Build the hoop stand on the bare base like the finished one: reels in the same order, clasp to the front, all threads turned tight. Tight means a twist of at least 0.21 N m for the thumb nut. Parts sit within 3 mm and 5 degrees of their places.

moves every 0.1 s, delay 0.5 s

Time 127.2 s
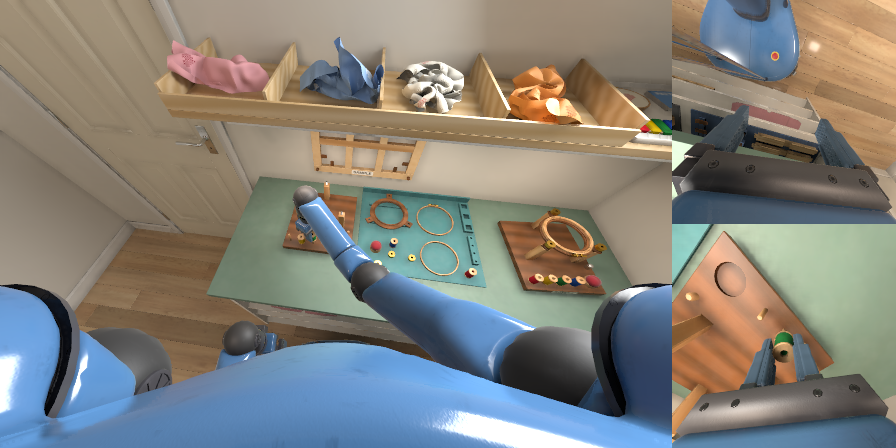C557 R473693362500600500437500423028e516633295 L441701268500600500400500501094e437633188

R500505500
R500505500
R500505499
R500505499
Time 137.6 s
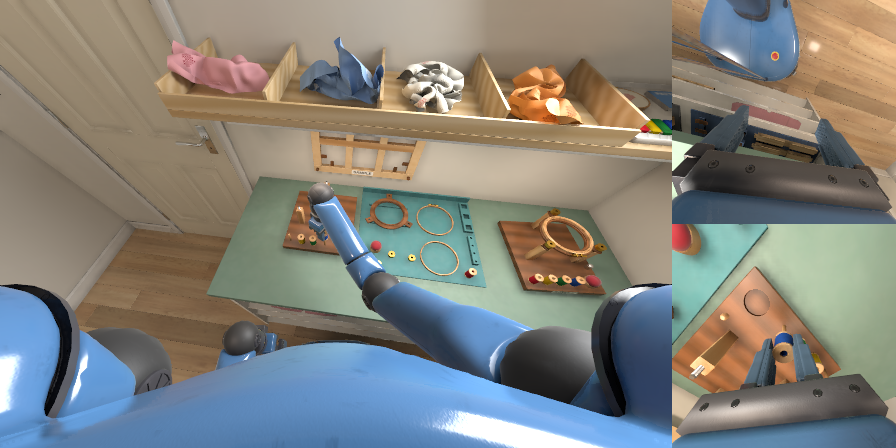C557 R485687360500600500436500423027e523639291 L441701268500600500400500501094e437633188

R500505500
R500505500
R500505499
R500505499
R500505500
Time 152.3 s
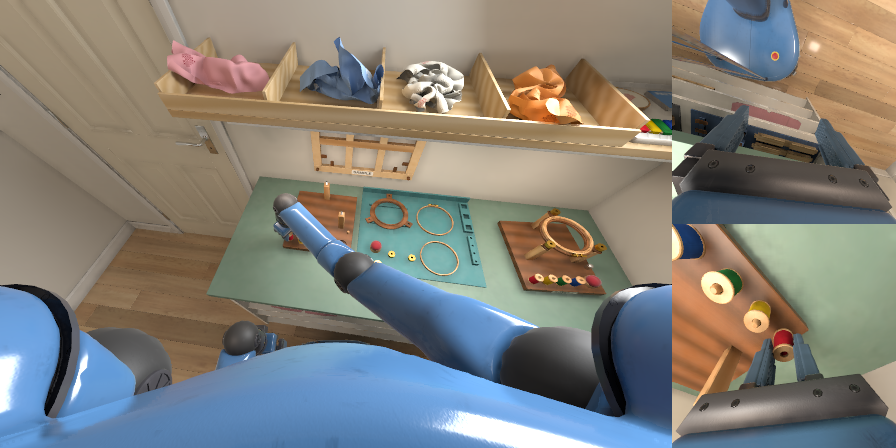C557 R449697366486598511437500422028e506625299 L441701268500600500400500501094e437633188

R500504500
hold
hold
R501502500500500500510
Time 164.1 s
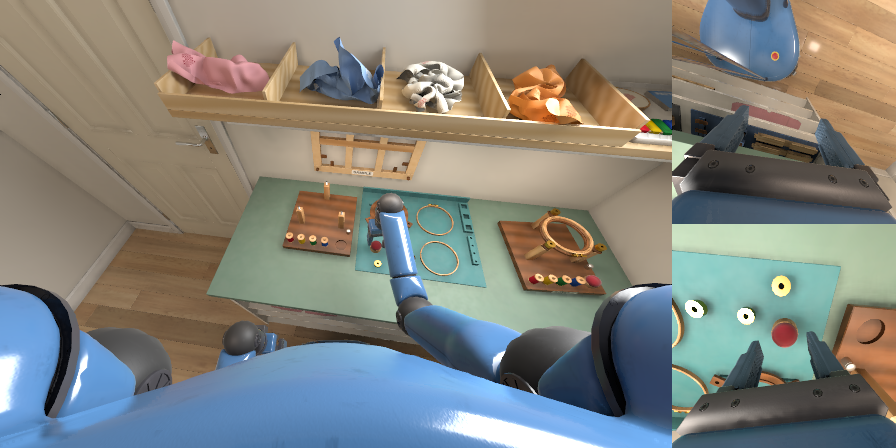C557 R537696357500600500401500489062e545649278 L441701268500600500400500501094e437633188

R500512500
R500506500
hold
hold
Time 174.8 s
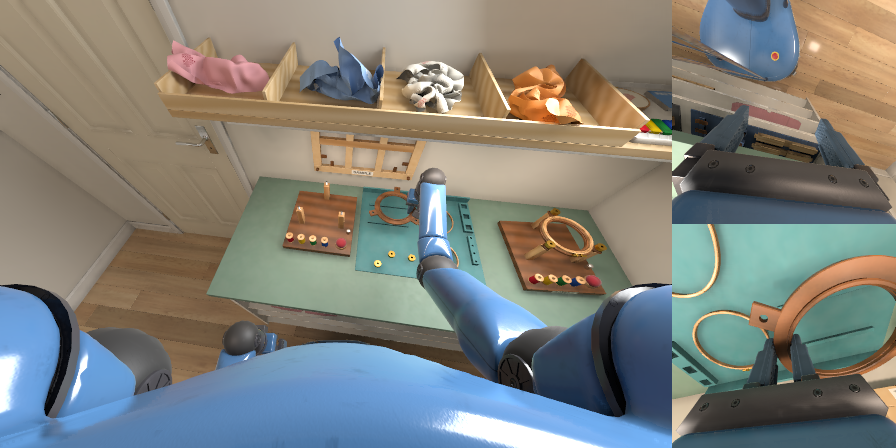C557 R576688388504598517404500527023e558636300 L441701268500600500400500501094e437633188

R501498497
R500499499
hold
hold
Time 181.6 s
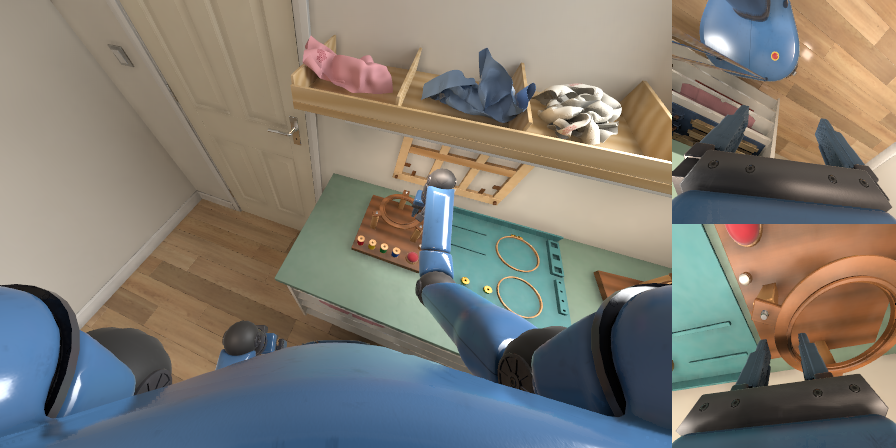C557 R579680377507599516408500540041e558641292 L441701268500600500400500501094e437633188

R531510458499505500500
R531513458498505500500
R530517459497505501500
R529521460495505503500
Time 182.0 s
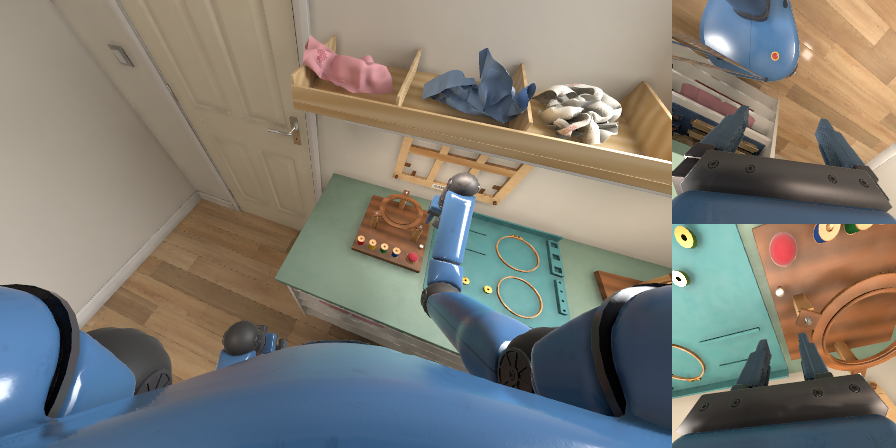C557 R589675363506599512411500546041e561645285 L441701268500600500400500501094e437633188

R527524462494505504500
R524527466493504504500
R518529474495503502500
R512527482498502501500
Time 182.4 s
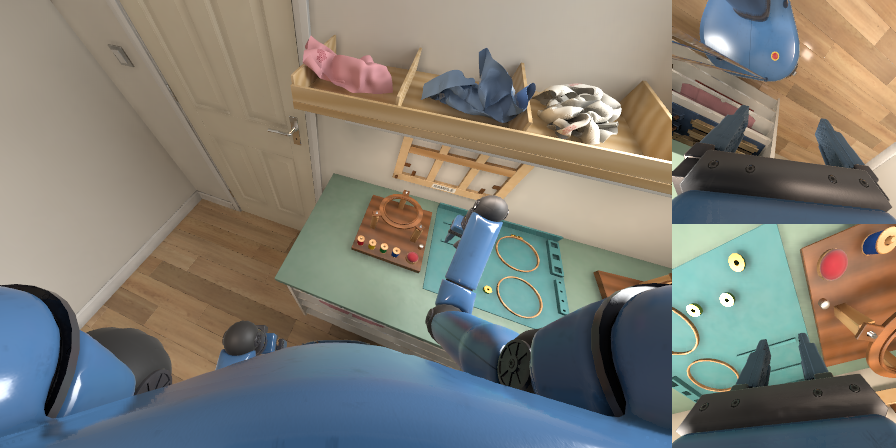C557 R603679344506599511415500553041e563650272 L441701268500600500400500501094e437633188

R506519491499501500500
R502510497
R500504500
hold
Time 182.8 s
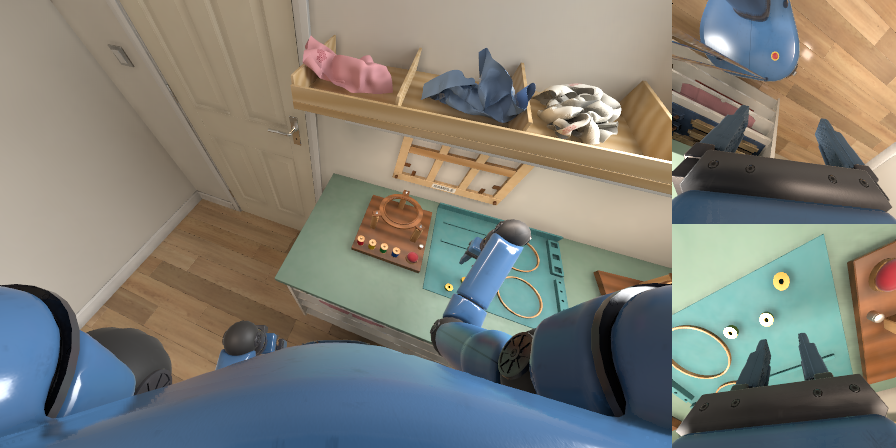C557 R614690327501600502419499559041e564651266 L441701268500600500400500501094e437633188

hold
R500500500
hold
hold
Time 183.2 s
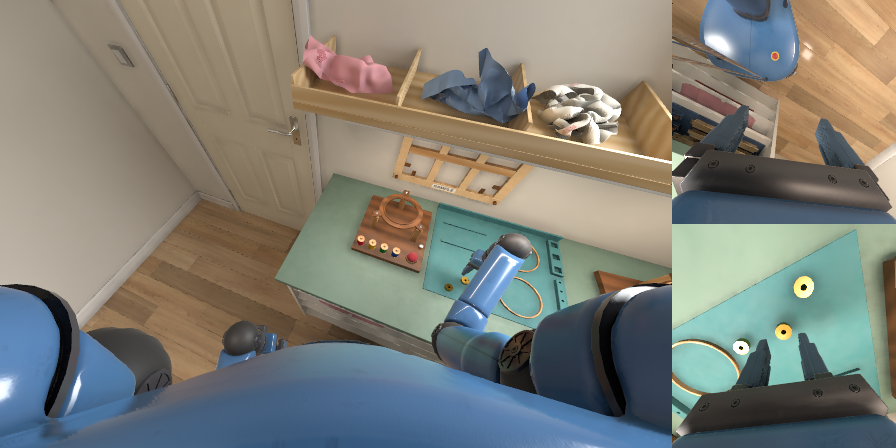C557 R618698322500600500420500560041e564651264 L441701268500600500400500501094e437633188

hold
R499508498
R498516497
R499518497
R500517499
R500515500
R500511500
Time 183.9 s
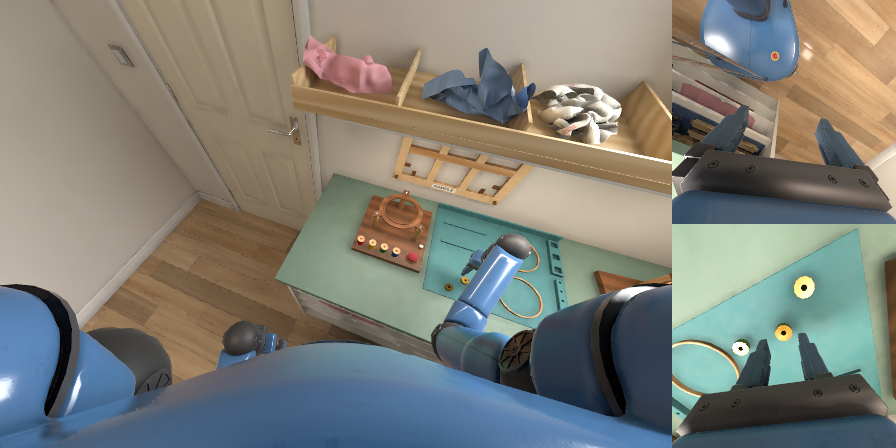C557 R618699322500600500420500560041e564651264 L441701268500600500400500501094e437633188

R500505500
R500501500
hold
hold
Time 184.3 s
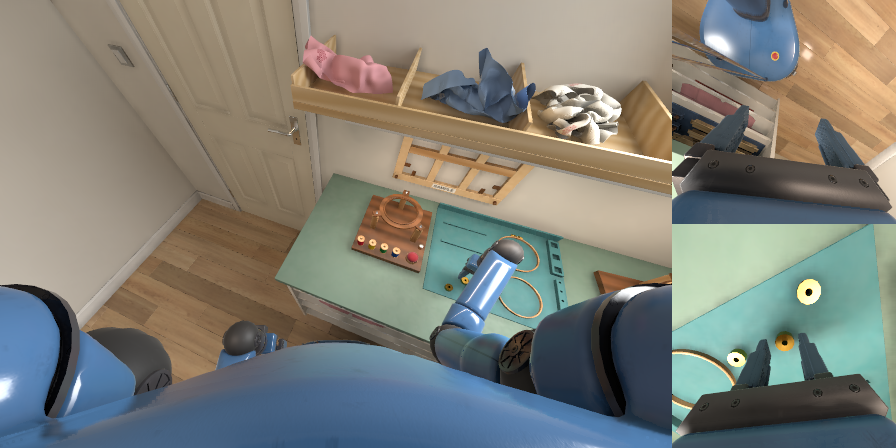C557 R617706321500600500420500560041e563652262 L441701268500600500400500501094e437633188

R500500500500501500477
hold
hold
hold
hold
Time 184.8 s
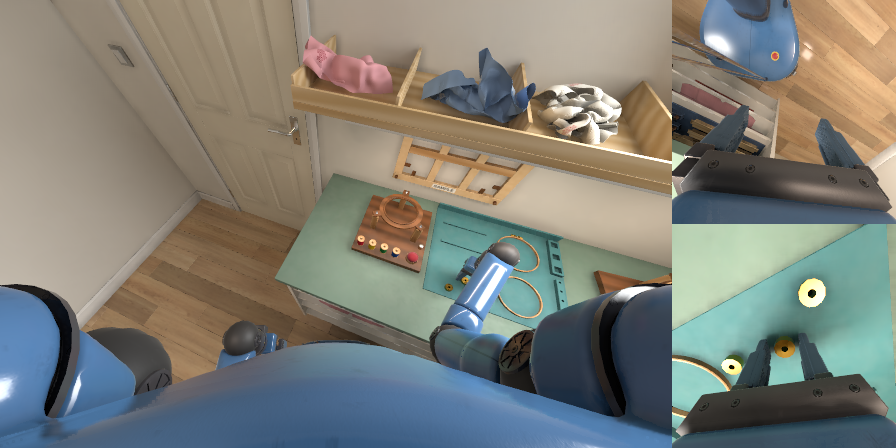C557 R617709321500600500420500560041e563652262 L441701268500600500400500501094e437633188

hold
hold
hold
R497489505501497499490
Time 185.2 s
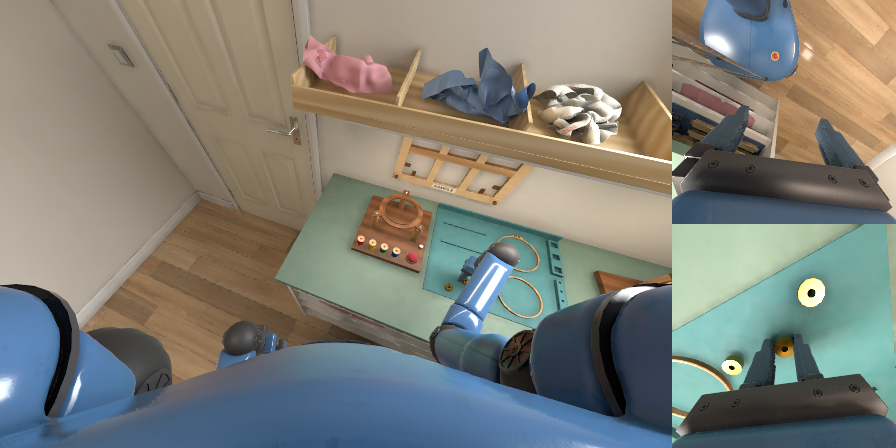C557 R617709321500600500421500561026e563652262 L441701268500600500400500501094e437633188

R495479511502493498500
R491473519504489498500
R487471525506486497500
R485472528507484497500
R485474529507483497500
R486474529507483498500
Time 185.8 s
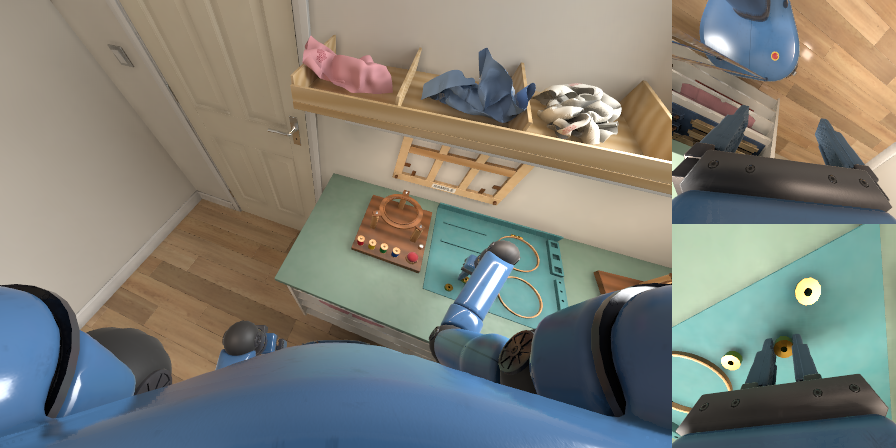C557 R616706322501600501419500558026e563652262 L441701268500600500400500501094e437633188

R485475529508484498500
R485475529508484498500
R484475529508483499500
R484475529507483500500
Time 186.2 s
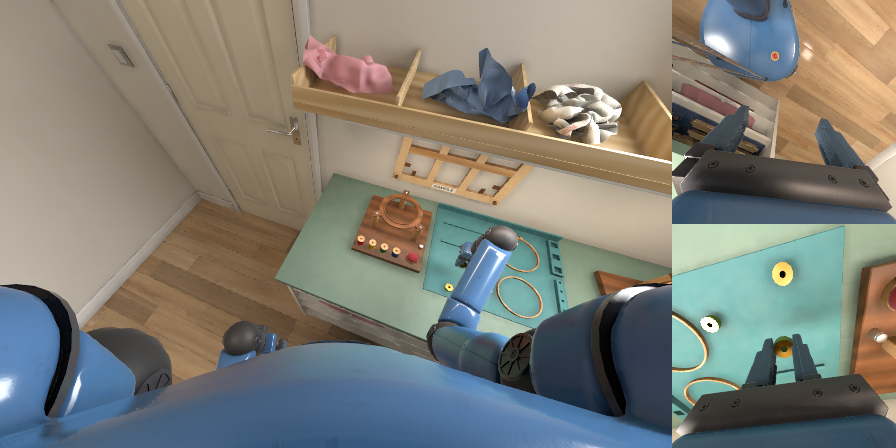C557 R611694334505599511408500539025e562652264 L441701268500600500400500501094e437633188

R484475529507484500500
R484476529508484501500
R484477528508484501500
R486481524507486501500
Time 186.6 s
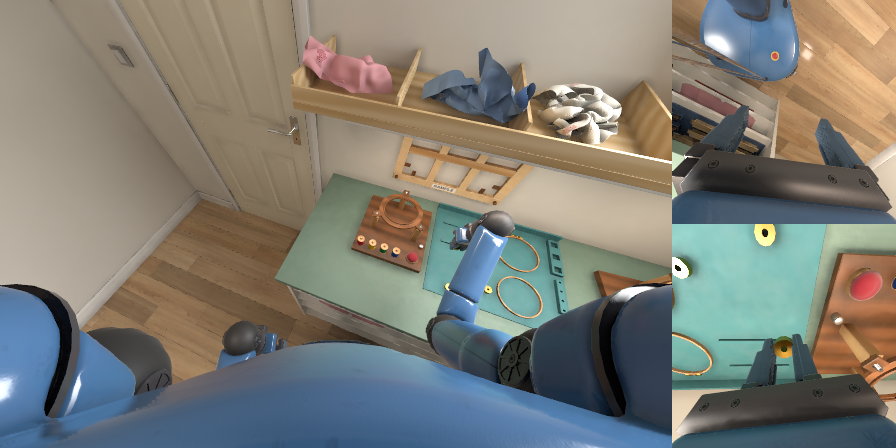C557 R605683347504597523401500514025e562651268 L441701268500600500400500501094e437633188

R489486519505489501500
R493492512503493501500
R496497506502497501500
hold
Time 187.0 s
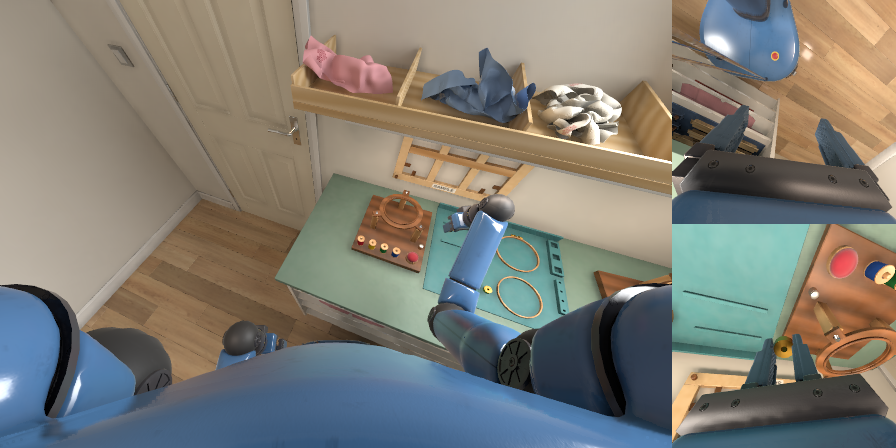C557 R598672359496594534401500489025e564649274 L441701268500600500400500501094e437633188

R500500500501499500500
hold
R500499500
hold
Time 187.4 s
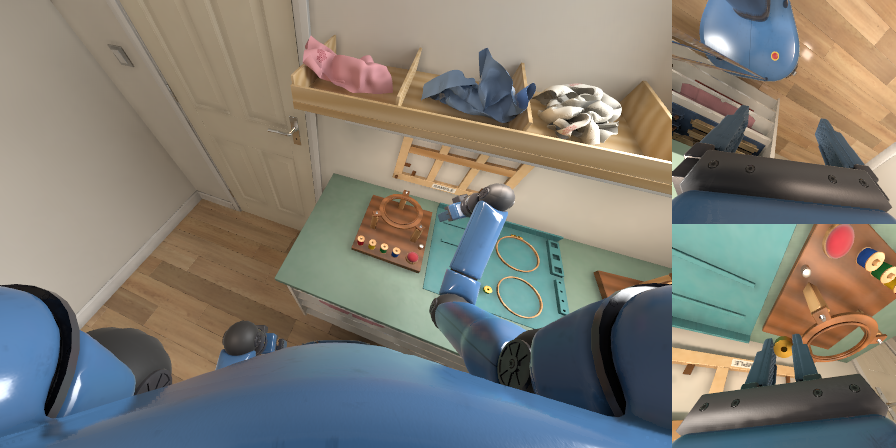C557 R594667367490592539403500475025e566646279 L441701268500600500400500501094e437633188

hold
R500502500 L500502500
R500507500e500507501 L500507500e500507500
R500514499e500515501 L500514500e500516500
R500521500e500521500 L500521500e500521500
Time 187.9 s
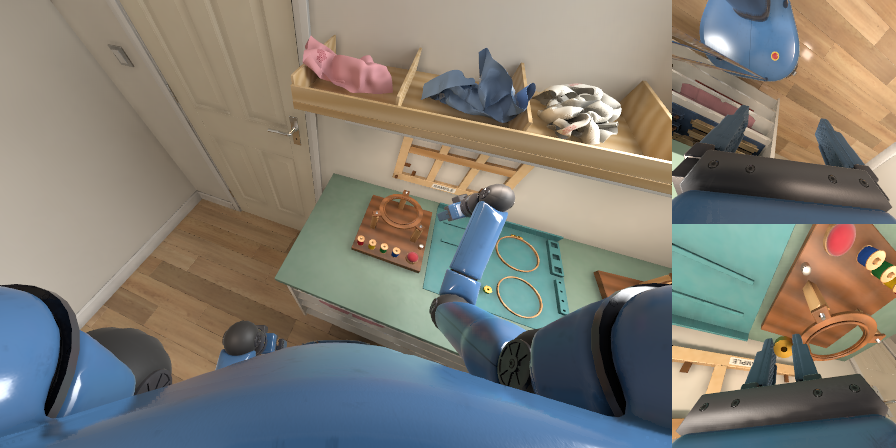C557 R593667367489591540403500474025e566647279 L441701268500600500400500501094e437633188

R500525500e499522499 L500525500e500521500
R500525500e499521499 L500525500e500521500
R500520500e500520500 L500520500e500520500
R500519500e500520501 L500519500e500520500
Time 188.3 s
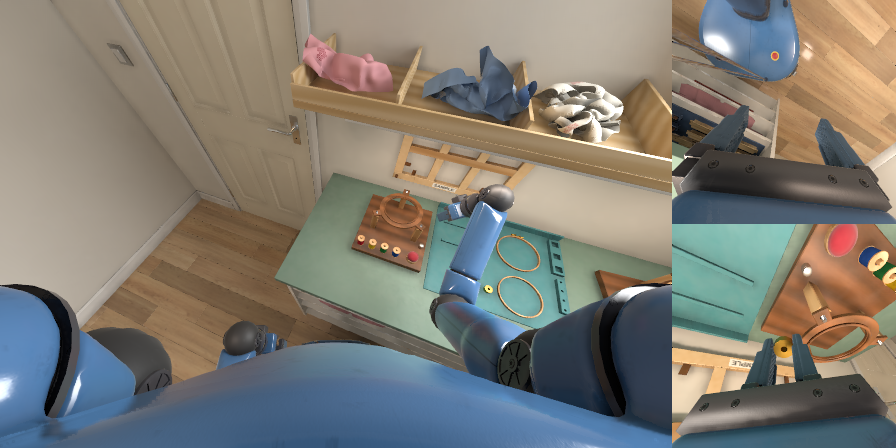C557 R593668367489591540403500474025e566645279 L441702268500600500400500501094e437632188

R500520500e500520501 L500520500e500520500
R500519500e500520500 L500520500e500520500
R500518499e500520501 L500519500e500520500
R500517499e500520501 L500517500e500520499
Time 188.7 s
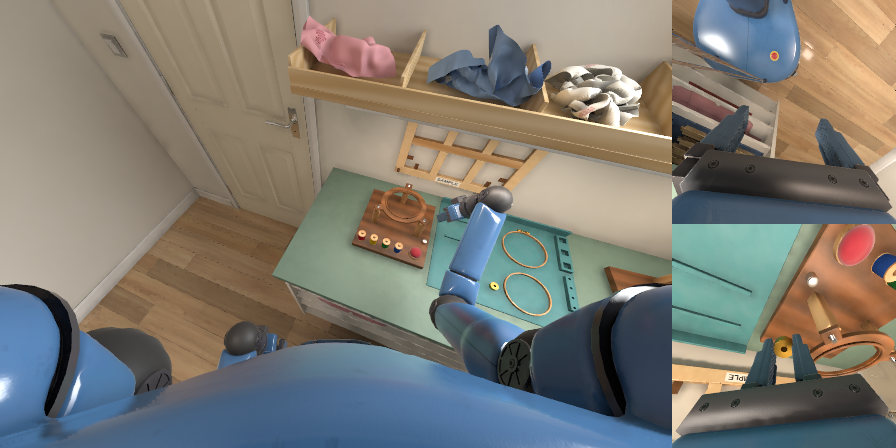C557 R593669367489591540403500474025e565646279 L441703268500600500400500501094e437632188

R500512500e501518503 L500512499e500518499
R500505500 L500505499
hold
hold
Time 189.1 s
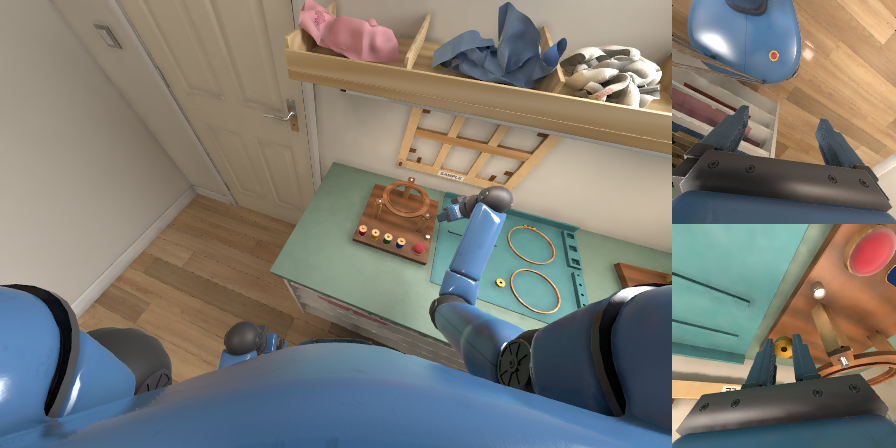C557 R593669367489591540403500474025e565646279 L441703268500600500400500501094e437632189

hold
hold
R499488501499500500500
R497475504499498499500
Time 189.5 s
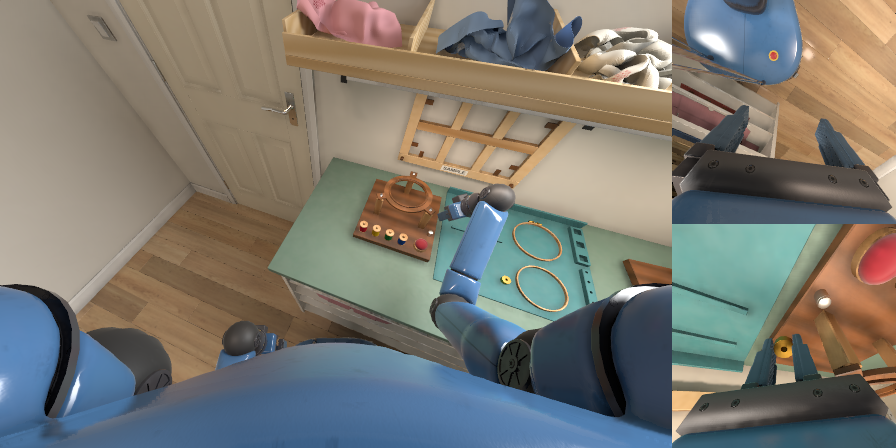C557 R593667367489591540403500474025e566647279 L441701267500600500400500501094e437633188

R493467512499493498500
R489466518498488497500
R487472523499486495500
R486480527501485494500
R485487527500484494500
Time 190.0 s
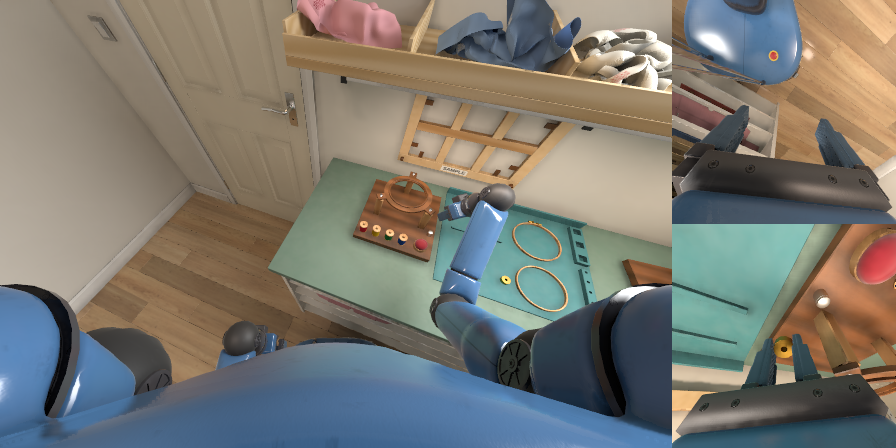C557 R593665367489591539403500474025e566646280 L441701267500600500400500501094e437633188

R485492526498484493500
R485495525497484493500
R485497525495484493500
R486498524493485494500
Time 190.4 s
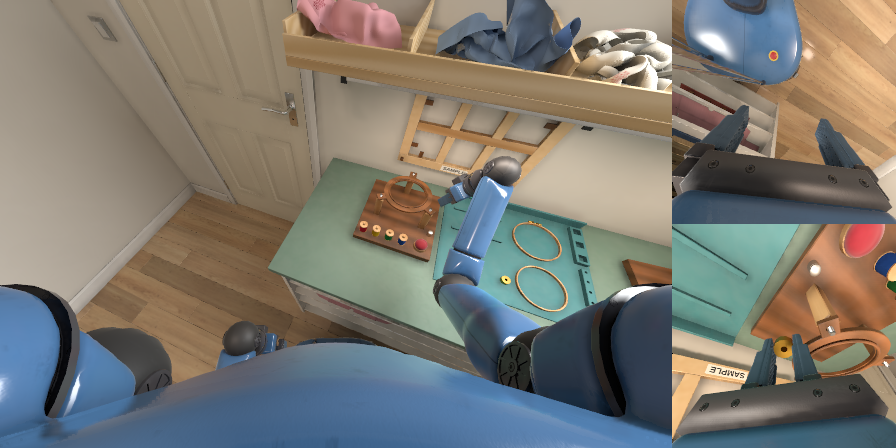C557 R589652375488593536409504459025e568640292 L441701268500600500400500501094e437633188

R487499523492486494500
R488499520491487495500
R489499518489488496500
R489499518490488496500
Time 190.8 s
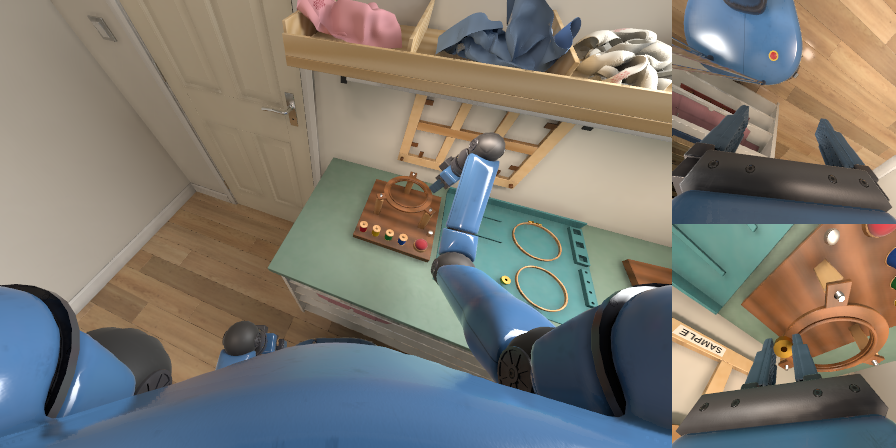C557 R583648387489595531422511438025e567632303 L441701268500600500400500501094e437633188

R489499518492487495500
R490500517494488495500
R492501515497490496500
R495502510499494497500 L500500500
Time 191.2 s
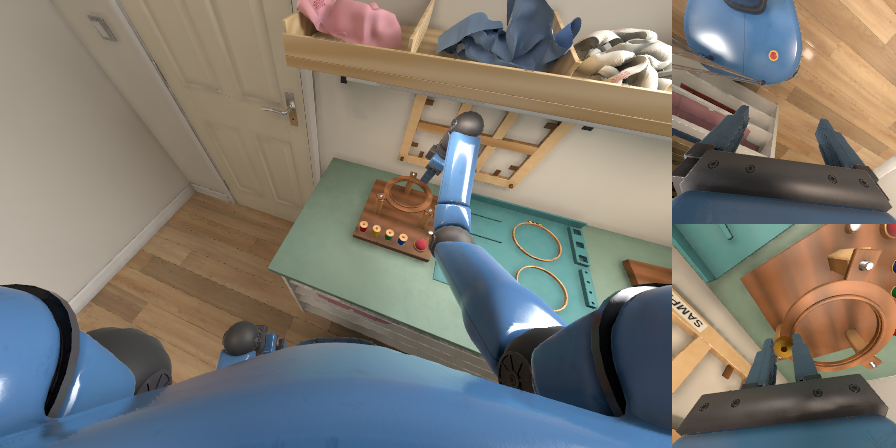C557 R577648397492598516439508421025e565620315 L441701267500600500400500501094e437633188

R498502505500497498500
R499501502
hold
hold
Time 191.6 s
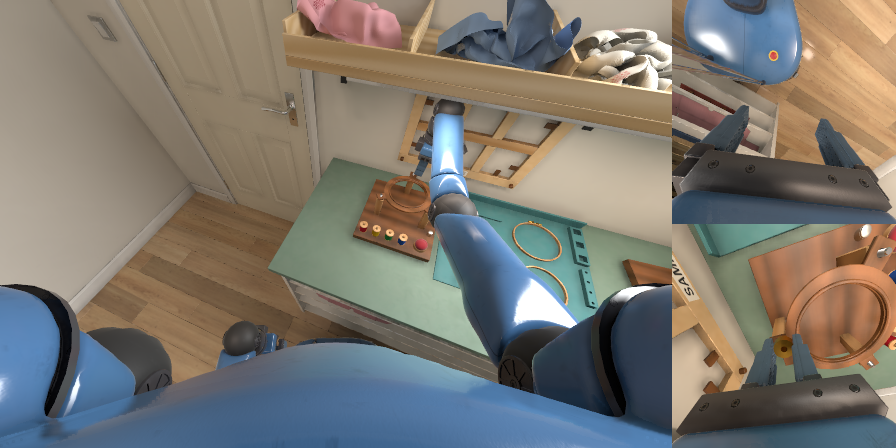C557 R572648405497600501455500411025e561604326 L441701267500600500400500501094e437633188

hold
hold
R500501500
R500503500
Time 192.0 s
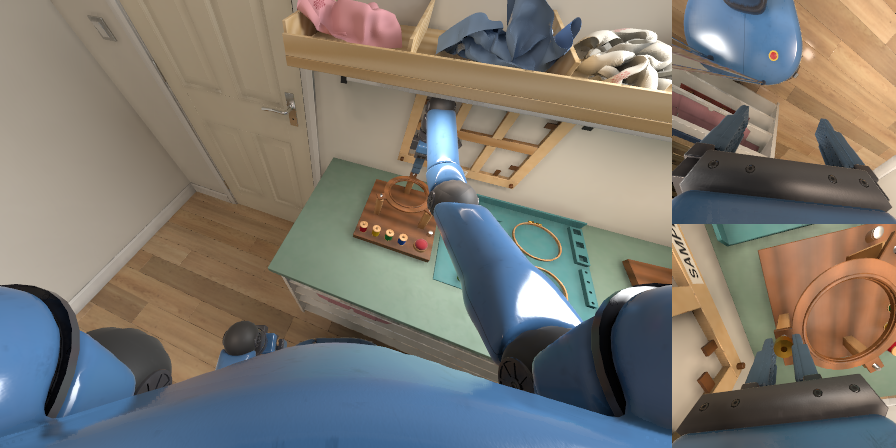C557 R571648408500600500461500408025e560599329 L441701268500600500400500501094e437633188

R500504500
R500504500
R500504500
R500505499
R500505499
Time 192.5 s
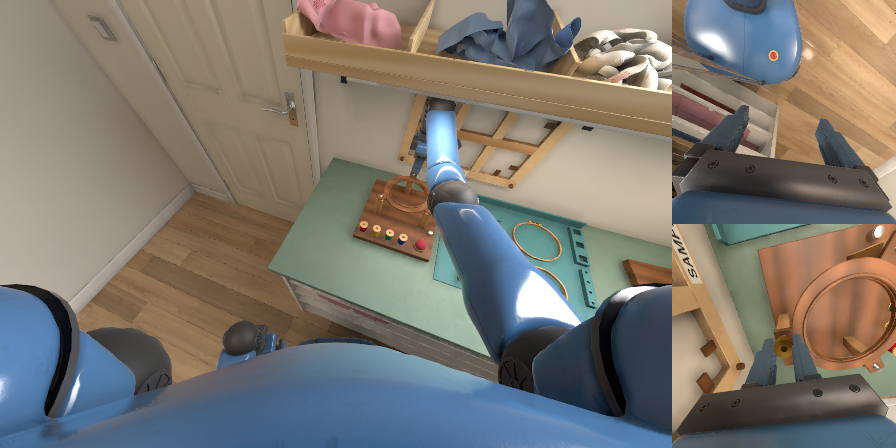C557 R571649408500600500461500408025e560599329 L441701268500600500400500501094e437633188

R500504500
R500503500
hold
hold
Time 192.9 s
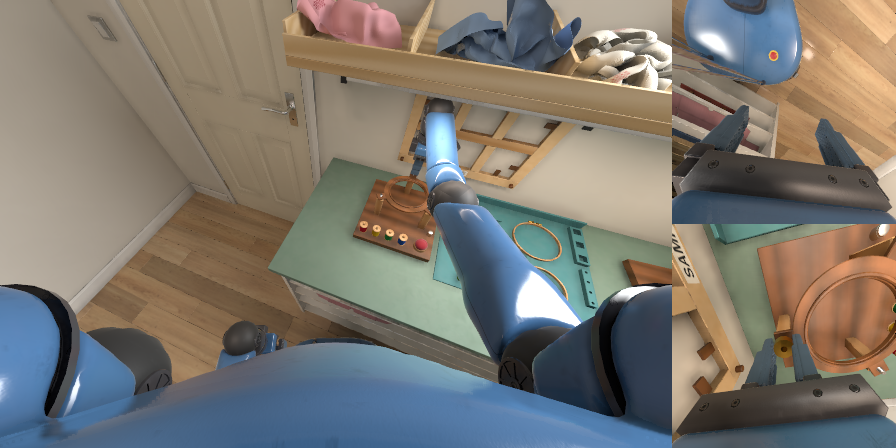C557 R571651408500600500461500408025e560599329 L441701268500600500400500501094e437633188

R500502500500521500500
R500502500500543500500
R500502500500551500500
R500502500500551500500
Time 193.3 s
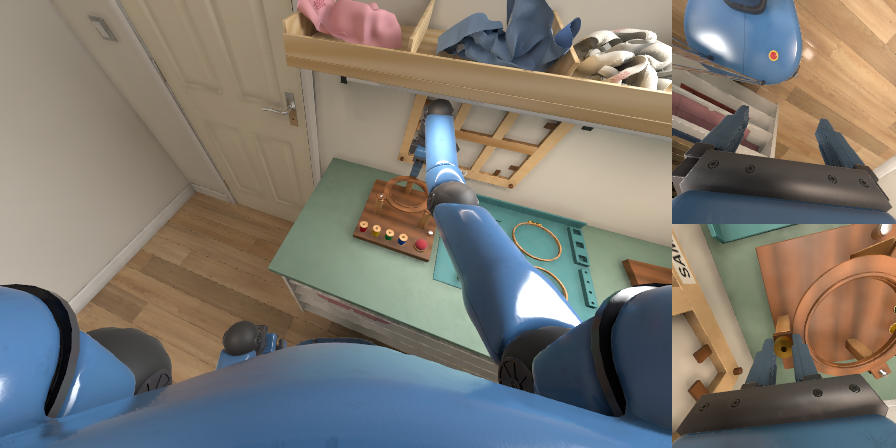C557 R571652408500600500461500408025e560599329 L441701268500600500400500501094e437633189

R500502500500551500500
R500502500500552500500
R500502500500552500500
R501502500500552500500
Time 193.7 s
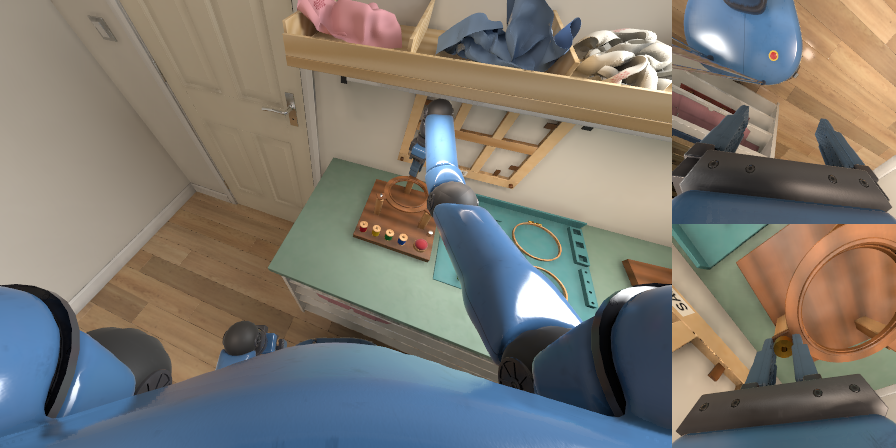C557 R571652408500600500428500431025e560600329 L441701268500600500400500501094e437633189

R501502500500552500500
R501502500500552500500
R500502500500552500500
R501502500500552499500
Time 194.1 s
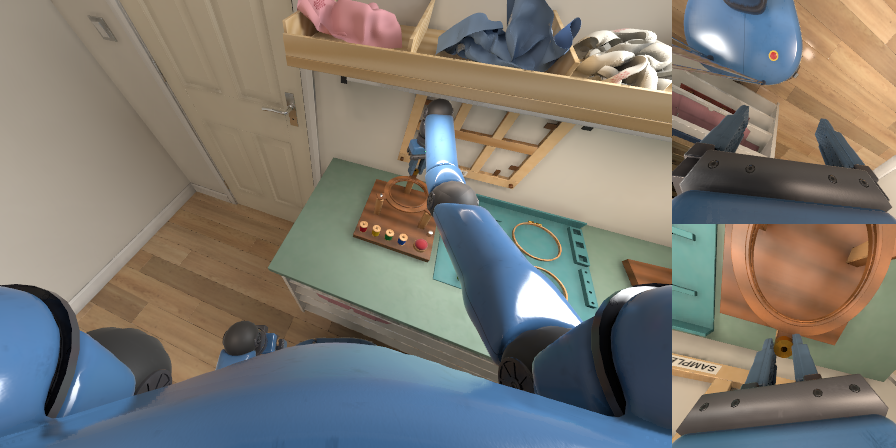C557 R571652408500600500400500501025e560599329 L441701268500600500400500501094e437633189

R501502500500551499500
R501502500500552500500
R501502500500552500500
R501502500500552500500
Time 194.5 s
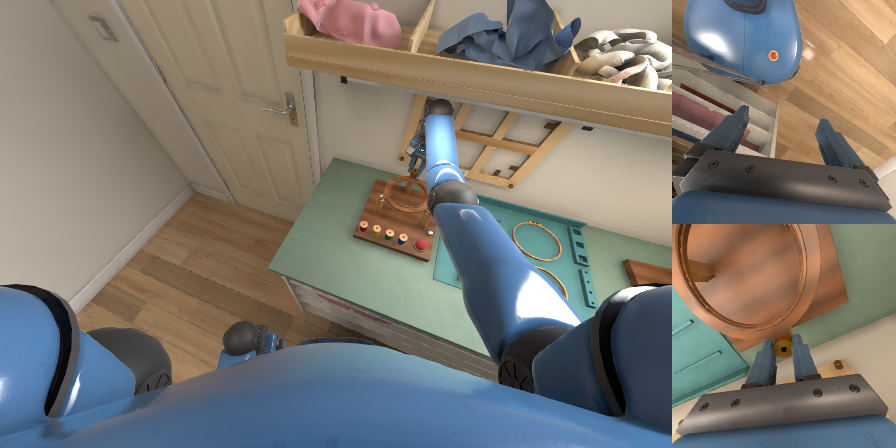C557 R571652408500600500429500571025e560599329 L441701268500600500400500501094e437633188

R501502500500552499500
R501502500500552499500
R501502500500551500500
R501502500500551500500
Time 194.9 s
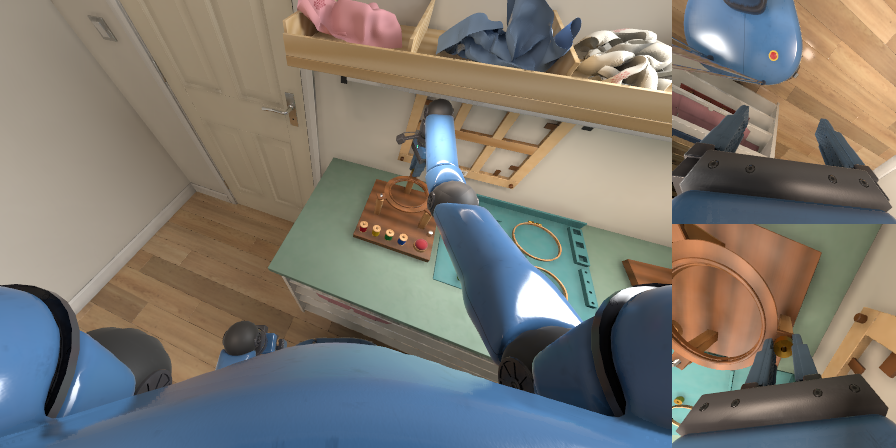C557 R571652408500600500499500600025e560599329 L442701268500600500400500501094e437633188

R501502499500552499500
R500502499500548499500
R500502500500530500500
R501502500499511500500
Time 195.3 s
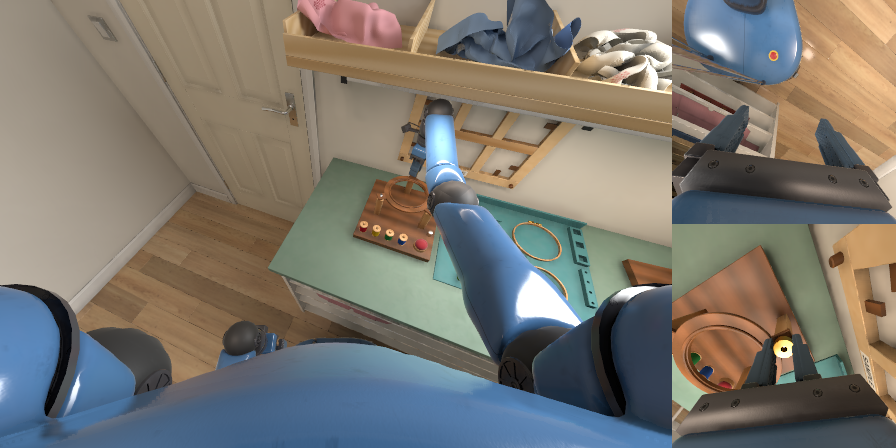C557 R571652408500600500570500572025e560599329 L441701268500600500400500501094e437633188

hold
hold
R500501499500499500511
R500500499500495500500
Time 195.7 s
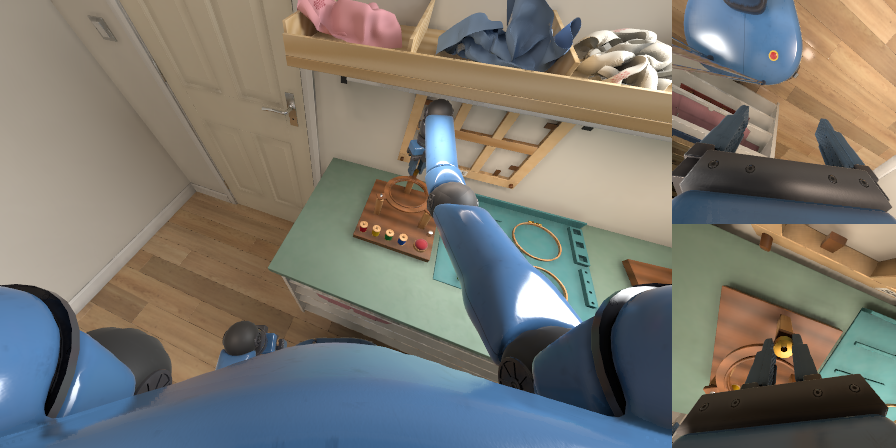C557 R571652408500600500600500510025e560600329 L441701268500600500400500501094e437633188

R500499499500481499500
R500499500500467499500
R501499500500457500500
R501499500500450500500
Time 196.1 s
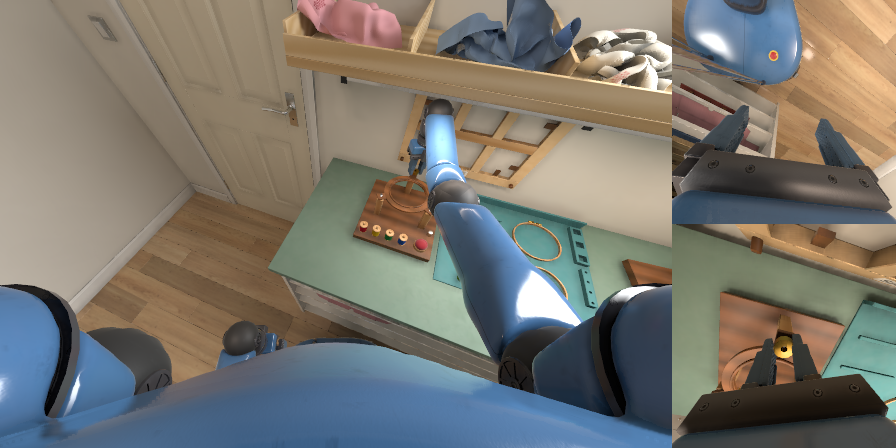C557 R571652408500600500600500506025e560599329 L441701268500600500400500501094e437633188

R500500500500448500500
R499500500500448500500
R500500500500448500500
R500500500500447500500
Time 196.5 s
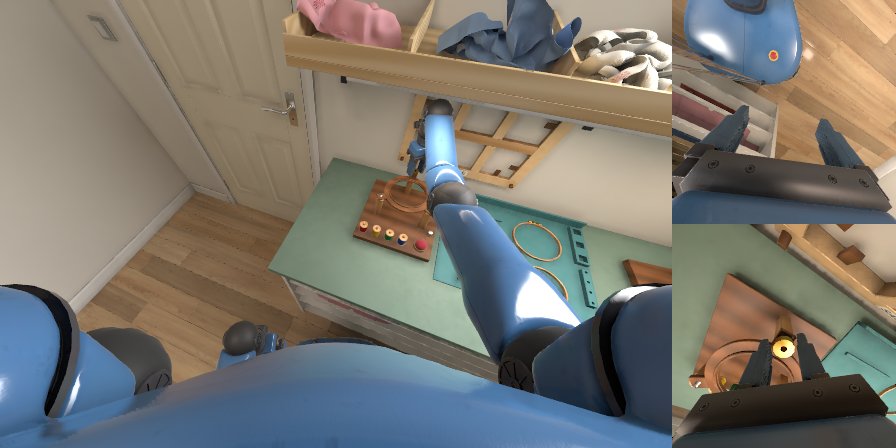C557 R571652408500600500592500540036e560600329 L441701268500600500400500501094e437633188

R500499499500448500500
R500499499500448500500
R500500500500448500500
R500500500500448500500
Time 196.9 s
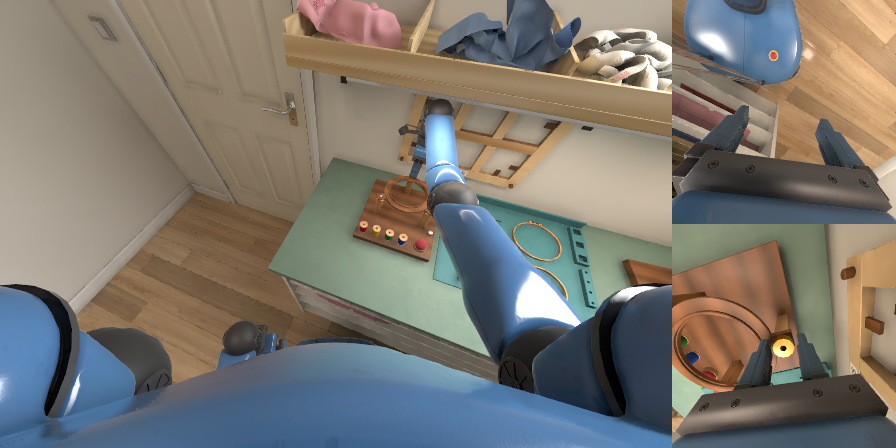C557 R571652408500600500536500593036e560600329 L441701268500600500400500501094e437633188

R500500500500448500500
R500500500500448500500
R500499500500447500500
R500499500500447500500
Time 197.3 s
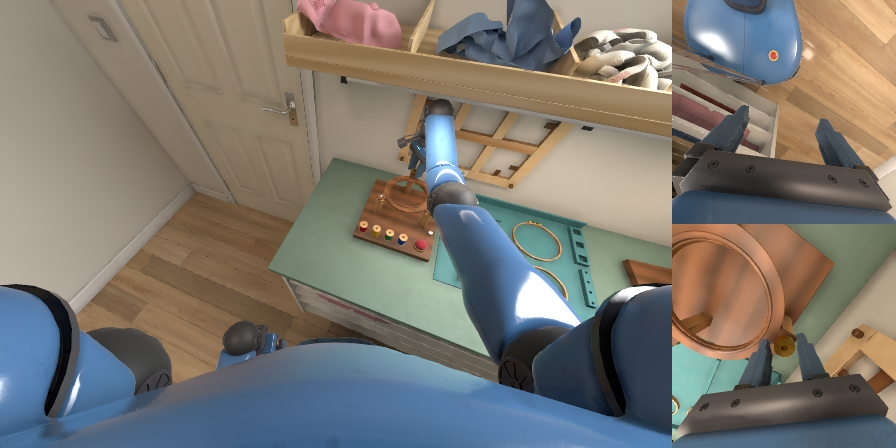C557 R571652408500600500459500591036e560600329 L441701268500600500400500501094e437633188

R500500500500448500500
R500500500500448500500
R500500499500448500500
R500500499500448500500
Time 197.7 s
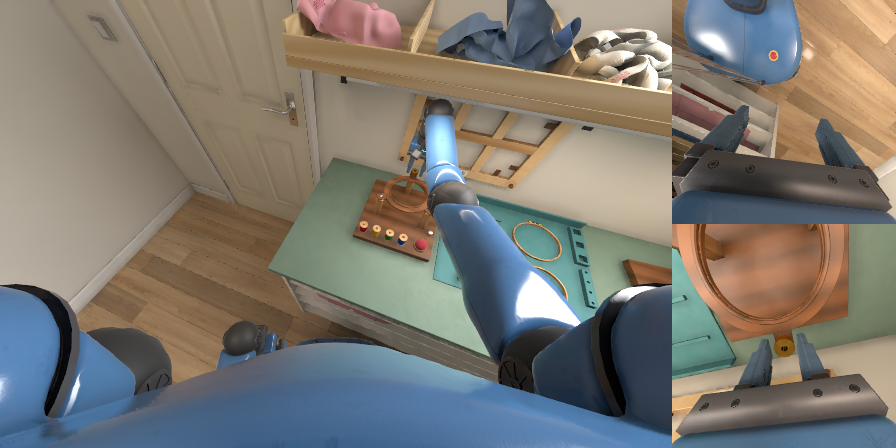C557 R571652408500600500406500534036e560600329 L441701268500600500400500501094e437633188

R500500500500448500500
R500499500500448500500
R500499500500448500500
R500500500500448500500
